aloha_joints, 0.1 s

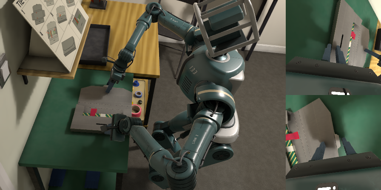R joints 102 32 -117 107 -107 51 79, 496 -77 21, 36 20 -91, 11 -98 -17, 55. L joints 98 72 -117 128 -124 38 84, 442 209 35, 53 -37 -76, 7 -88 47, 16. Torso joints 301. Base. Camera 311 911 989, 0 -71 -71, -99 -10 10
[1.710, 1.253, -2.044, 2.242, -2.166, 0.658, 1.467, 0.15, 1.779, 0.550, -2.043, 1.871, -1.869, 0.896, 1.379, 0.50, 0.301, 0.000, 0.000, 0.000]

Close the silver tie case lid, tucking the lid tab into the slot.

[1.692, 1.228, -2.059, 2.220, -2.174, 0.671, 1.475, 0.14, 1.775, 0.544, -2.038, 1.866, -1.871, 0.894, 1.393, 0.50, 0.300, 0.000, 0.000, 0.000]
